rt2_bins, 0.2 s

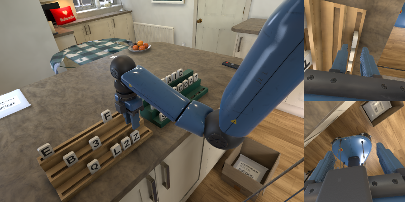R 446 -121 116, 4 1 -100, 0 -100 -1, 94. L 404 463 120, 4 2 -100, -90 -43 -4, 30. Base. Camera -85 509 549, 79 -21 -57, -31 -95 -8

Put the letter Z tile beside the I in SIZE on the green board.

0 128 128 128 128 128 128 0 128 128 112 127 131 128 174 128 128 128
